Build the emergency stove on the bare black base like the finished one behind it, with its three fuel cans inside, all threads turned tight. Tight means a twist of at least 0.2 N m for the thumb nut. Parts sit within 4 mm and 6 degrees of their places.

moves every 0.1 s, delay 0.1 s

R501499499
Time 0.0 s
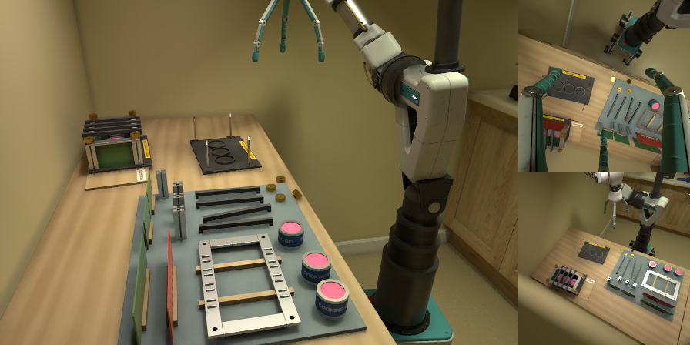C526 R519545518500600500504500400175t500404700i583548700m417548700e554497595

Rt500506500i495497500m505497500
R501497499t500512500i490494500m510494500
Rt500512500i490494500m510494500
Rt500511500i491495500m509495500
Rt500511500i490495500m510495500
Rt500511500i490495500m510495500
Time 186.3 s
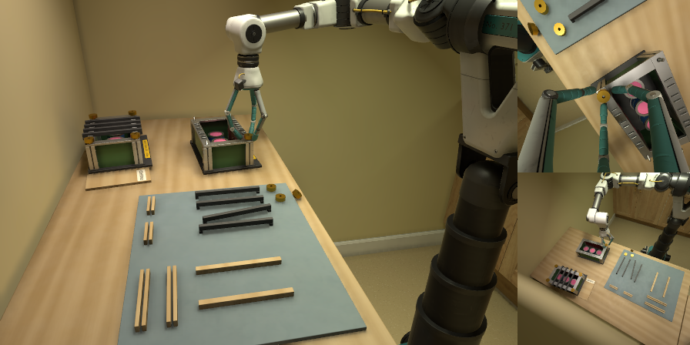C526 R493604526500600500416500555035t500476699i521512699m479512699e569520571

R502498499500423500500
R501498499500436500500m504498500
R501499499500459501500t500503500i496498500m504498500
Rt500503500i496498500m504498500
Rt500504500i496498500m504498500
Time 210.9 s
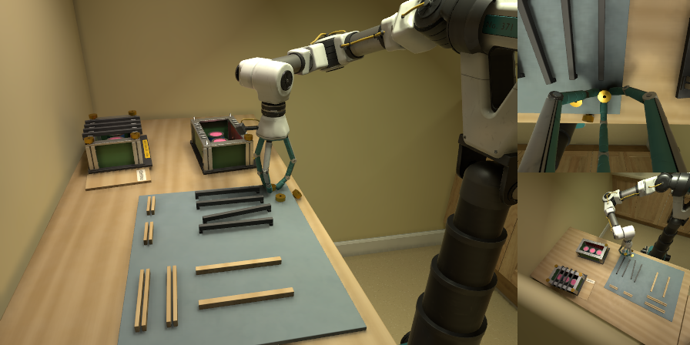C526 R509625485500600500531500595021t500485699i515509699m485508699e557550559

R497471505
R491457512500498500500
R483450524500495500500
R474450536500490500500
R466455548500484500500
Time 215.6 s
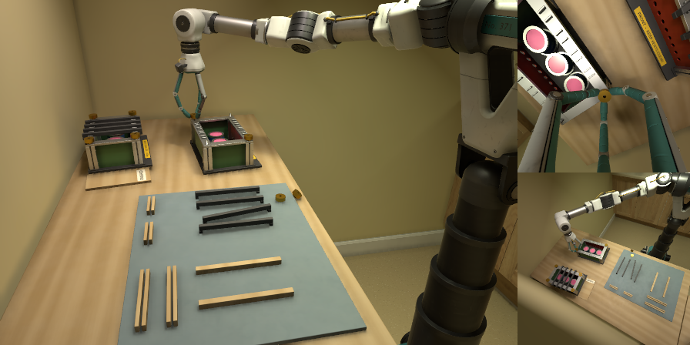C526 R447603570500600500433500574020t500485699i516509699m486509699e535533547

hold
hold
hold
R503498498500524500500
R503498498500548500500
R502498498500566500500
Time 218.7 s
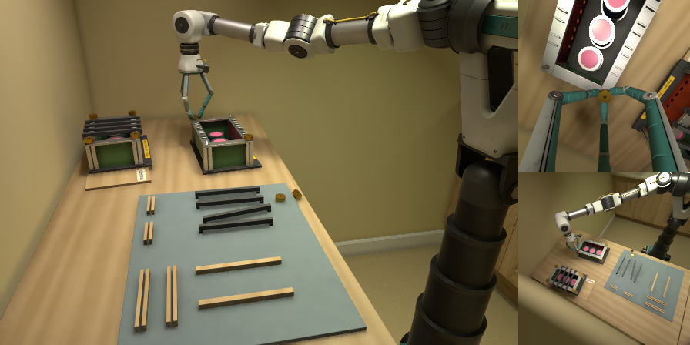C526 R447604570500600500400500495021t500485699i516509699m486509699e534537545

Ri500501500m498500500
R503498498501503500500t500498500i501501500m498501500
Rt500497500i501501500m498501500
Rt500494500i504503500m496503500
Rt500494500m496502500
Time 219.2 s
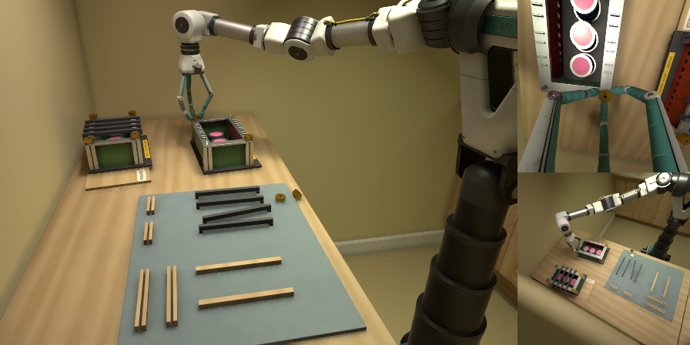C526 R447604570500600500401500511026t500483699i519511699m484510699e534538545

Ri502501500
Rt500498500m498500500
R503498499500496501500t500499500
R502498499500475501500
R502498499500452500500
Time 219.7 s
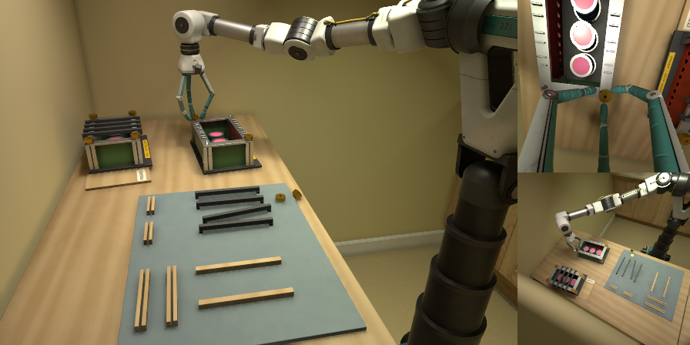C526 R447604570500600500400500510035t500476699i522513700m479512699e534538545

R502498498500434500500
R502498498500426500500
R503498499500423500500
R503498499500423500500
R502498498500422500500
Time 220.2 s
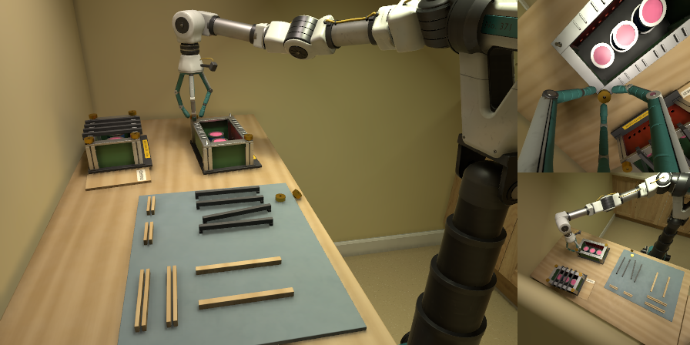C526 R447604571500600500436500424036t500476699i521512700m479512699e534536545

R502498498500422500500
R502498498500422500500
R502498498500423500500
R503498499500423500500
R503498499500423500500
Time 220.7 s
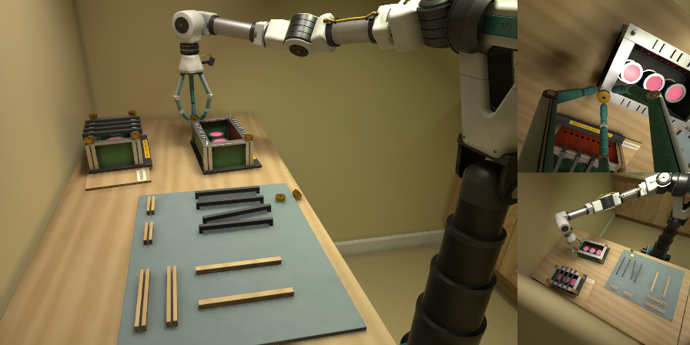C526 R447604570500600500540500408036t500476699i521512700m479512699e534535545

R503498499500422500500
R503498498500422500500
R502498498500422500500e496499495
R503498499500422500500
R503498498499422500500
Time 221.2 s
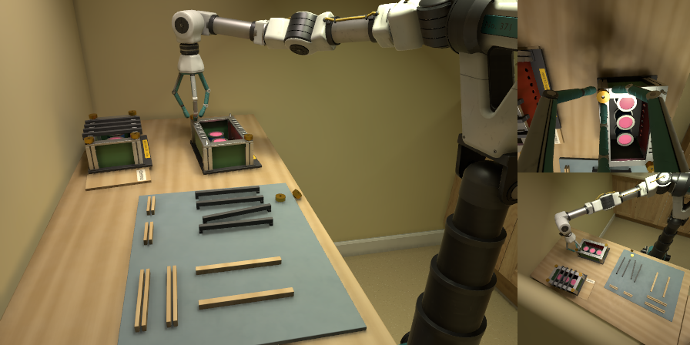C526 R447604570500600501599500485036t500476699i521512700m479512699e534534546

R503498499499423500500
R503498499500423501500
R503498499500423501500
R503498499500422501500
R503498498500422500500
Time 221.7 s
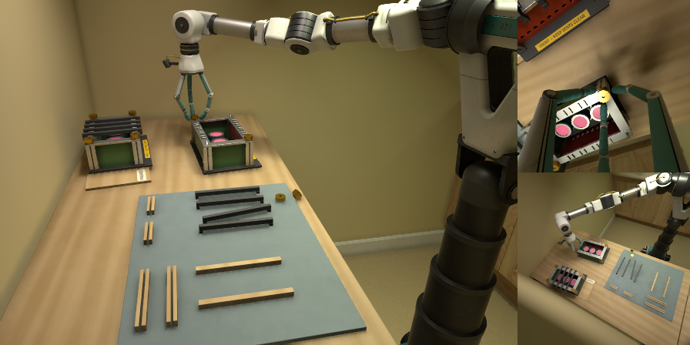C526 R447604570500600500558500582036t500476699i521512700m479512699e535534546

R502498498500422500500
R502498498500422500500t500502500i498499500m502499500
R502498499500422500500t500504500i496497500m504498500
R503498499500427500500i496497500
R503498499500447500500t500504500i496497500m504498500
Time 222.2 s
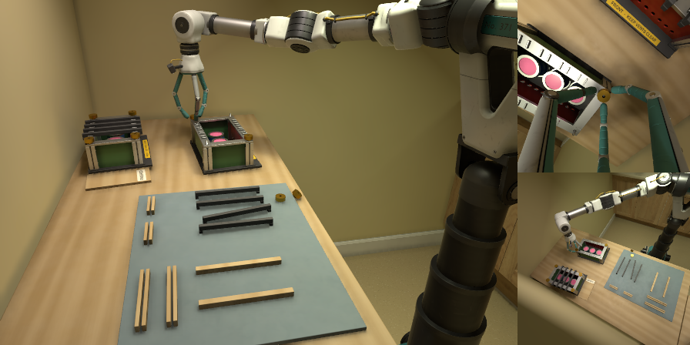C526 R447604570500600500452500587032t500478699i520511699m481511699e534533546

R503498498t500504500i496498500m504498500
Rt500504500i495498500m504498500
Rt500499500i500500499m504497500
Rt500501500i497497499m502498499
Rt500506498i492494497m508495497
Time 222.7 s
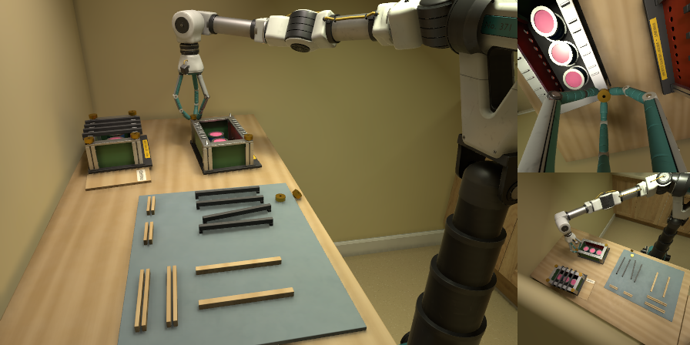C526 R447604570500600500417500556024t500482699i516510700m485509700e534532546

R503498498500513500500
R503498498500537500500t500507498i490494497m509495497
R503498498500559500500m509494496e495503493
R503498498500571501500i489494496
R503499498500576501500m508493497
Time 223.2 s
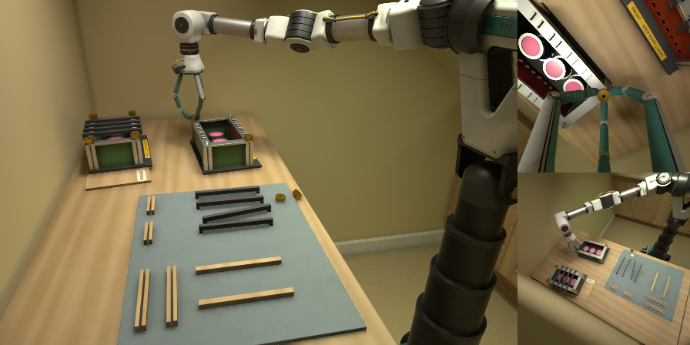C526 R447604570500600500458500591021t500483699i515509699m486509699e534533546

R503498498500577500500i490495497
R502498498500578500500
R502498498500578500500
R502498498501578500500
R503498499500578500500t500507498m510493497
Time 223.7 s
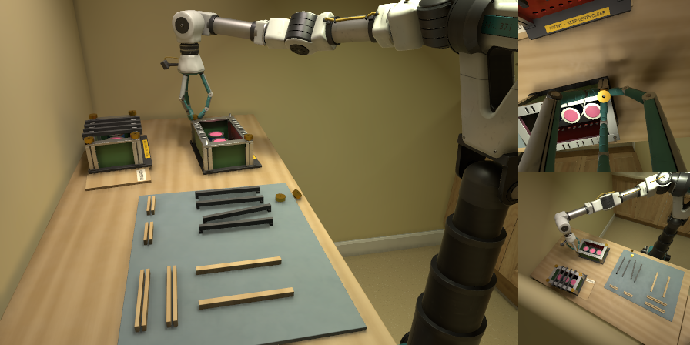C526 R447604570500600500553500585021t500483699i515509699m486508699e534534546

R503498499500578500500m509494497
R503498499500578500500
R503499499501578500500
R503499499501578500500
R503498499500578500500
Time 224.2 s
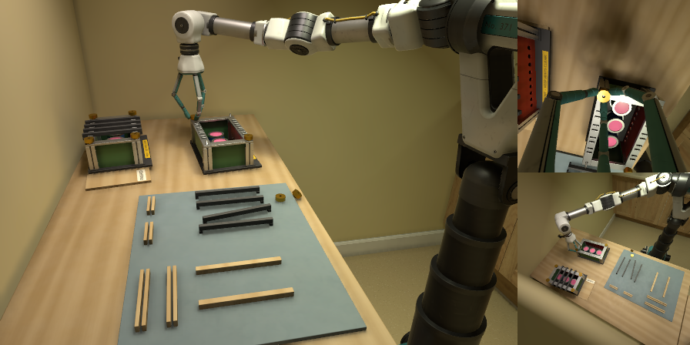C526 R447604570500600500599500489021t500483699i515509699m486508699e534534546

R503498499500578500500e494502493
R503498499500578500500
R503499499500577500500
R503499499500577500500
R503498499500578500500
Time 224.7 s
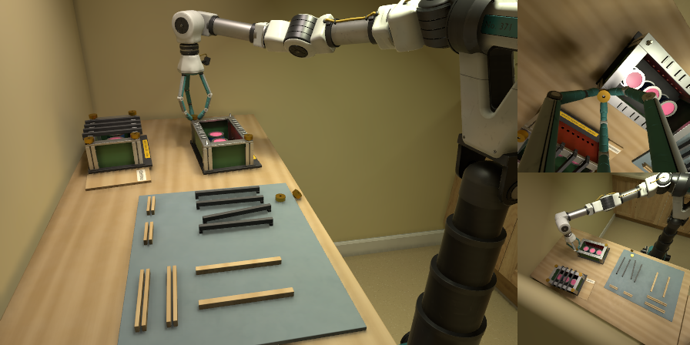C526 R446604570500600500524500403021t500483699i514509699m486508699e534536545

R504498499500578500500t500508498i489494496m510493496
R504498499500578500500t500509497i488493495m512492495
R504498499500578500500t500508498i489494496m510493496
R503498499500578500500t500509497i489492495m512492495
R503498498500578500500t500509497i487491495m514491494
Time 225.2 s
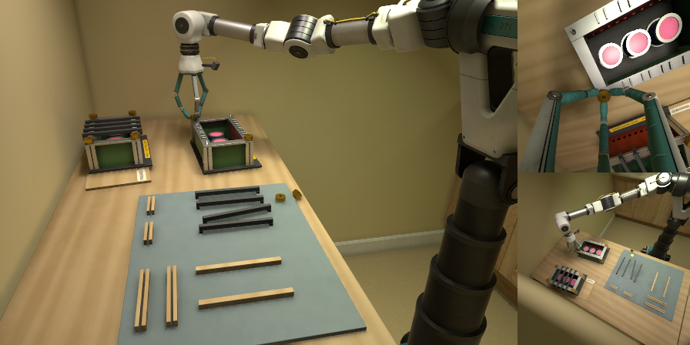C526 R446604570500600500431500428021t500484699i514510699m486509699e534536545

R503498498500578500500
R503498498500564500500t500505499i493496498m506495498
R503498498500541500500t500500501i500501500m499500500
Rt500499500i501501500
Rt500498500i501501500m498501500
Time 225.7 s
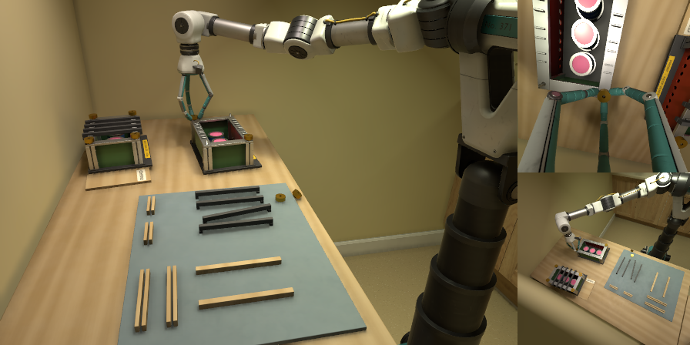C526 R446604570500600500400500510024t500482700i515510699m485510699e534537545

Rt500498499i502501500m498500500
Rt500497500i502502500m498501500
Rt500496500i504502500m496502500
Rt500496500i504501500m496502500
R503498499t500497500
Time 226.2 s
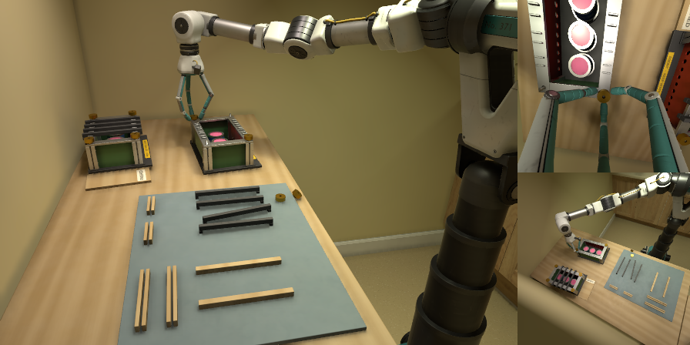C526 R446604570500600500401500511033t500477699i519513699m480512699e534537545

hold
R503498499500487500500
R503498499500463500500
R503498498500441500500e496499495
R503498499500429500500
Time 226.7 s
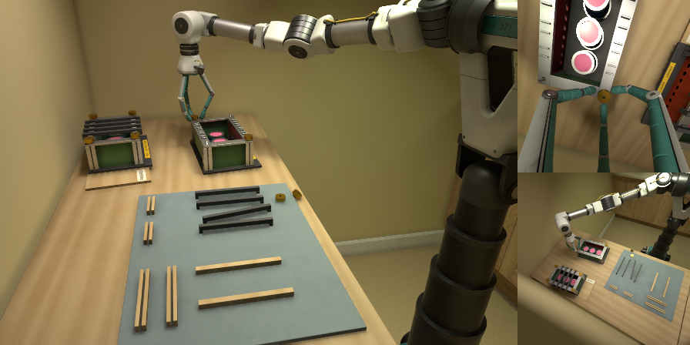C526 R446604570500600500401500488035t500476699i521512700m479512699e534536545

R503498498500425500500
R503498498500423500500
R503498499500422501500
R503498499500422501500
R503498499500423500500
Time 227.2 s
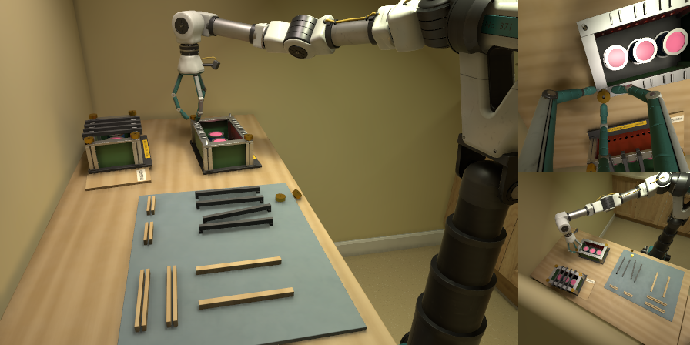C526 R447604570500600500475500403035t500476699i521512700m479512699e534536545

R503498498500423500500
R502498498500422500500
R503498498500422500500
R503498499500422500500
R503498499500423501500
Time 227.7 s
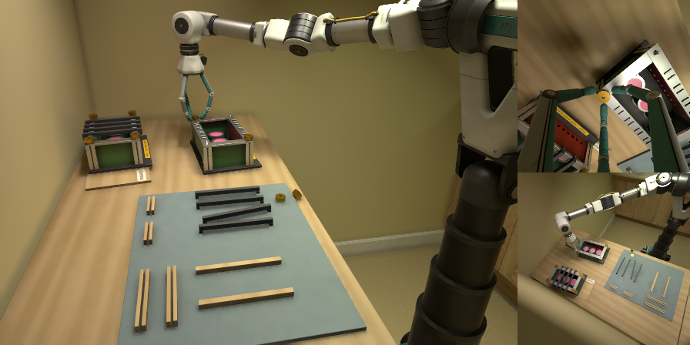C526 R447604570500600500568500427035t500476699i521512700m479512699e534535545

R502498499500423501500
R503498499500423501500
R503497499500422500500
R503498498500422500500
R503498498500422500500
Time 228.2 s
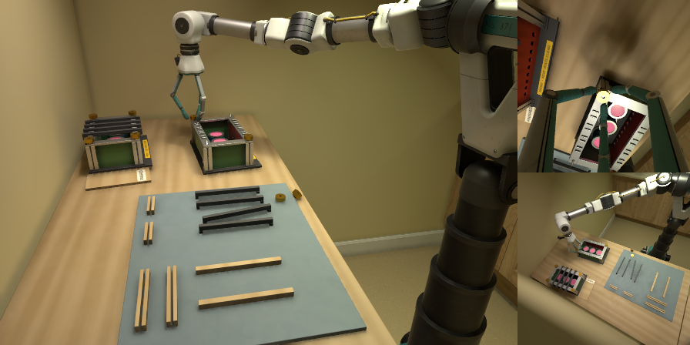C526 R447604570500600500596500528035t500476699i521512700m479512699e534534546

R503498498500422500500e496500495
R503498499500422500500
R503498498500423500500
R503499498500423500500
R503498499500423500500
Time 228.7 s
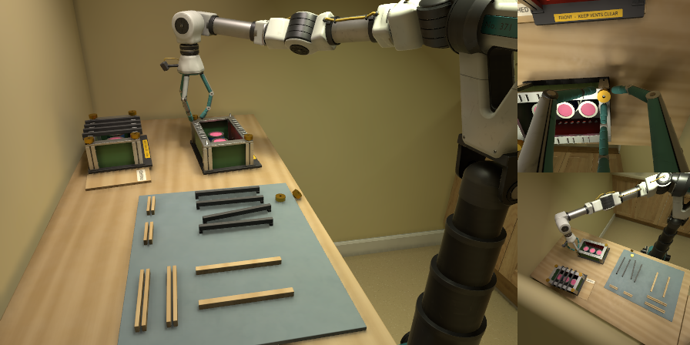C526 R447604570500600500506500600035t500476699i521512700m479512699e534534546

R503498499500422500500t500504501i496497500m504497500
R502498499500422500500
R502498498500436500500t500504500i496497500m504498500
R502498498499459500500t500506500i496498500m504498500
Rt500506500i496498500m504498500
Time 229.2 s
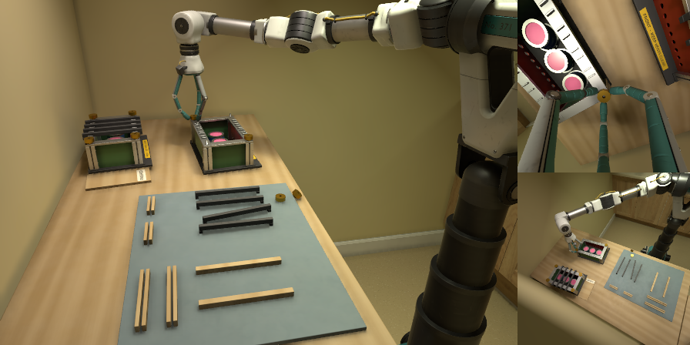C526 R446604570500600500421500561025t500481700i517510700m484509699e534533546

Rt500505500i499500500m504498500
R503498499t500503499i497498499m503499499
Rt500507497i492495497m508496497
R503498499501504501500t500509497i489493496m511494496
R503498499501525501500m510494496
R503498499500549501500
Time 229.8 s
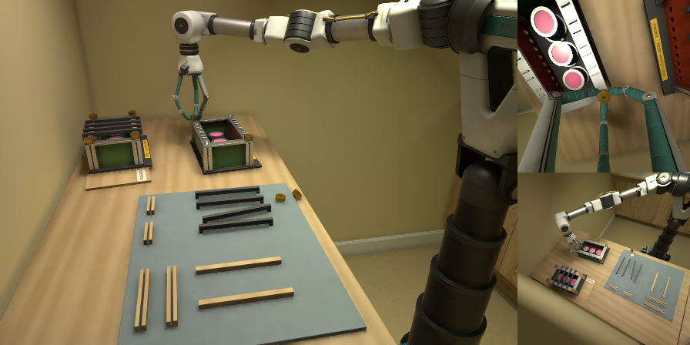C526 R446604570501600500418501557021t500483700i515509699m485509699e534533546

R503498499500567501500i489496496
R503498499500574500500i488496496
R503498499500577500500
R503498499500578500500
R503498499500578500500t500510497i487496496m510492496e495503493
